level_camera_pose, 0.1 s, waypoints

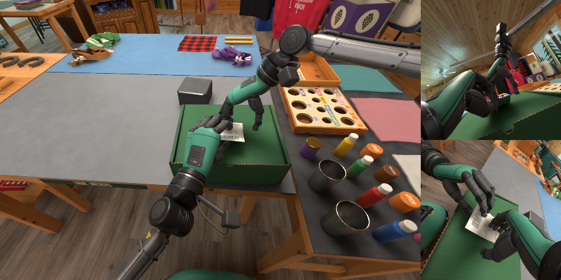R 82 336 345, 11 99 -13, -96 14 23, 54, tips 15 12 124, 21 82 125, 4 81 125, -12 82 122, -28 84 109. L 36 318 295, 47 45 76, -3 87 -50, 24, tips 15 -27 124, 21 -66 125, 4 -66 125, -13 -67 121, -27 -69 109. Base. Head 6 40. Camera 468, -1 75 66, 100 1 0
R520584336511599487404514523054t500500500i500500500m500500500r500500500l500500500 L509579324547545576497587450024t500500500i500500500m500500500r500500500l500500500 B500500500 E500500

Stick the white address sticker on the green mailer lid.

R521589336509599487403512523055i500499500l500501500 L509580324547545576497587450024i499500500l499500500
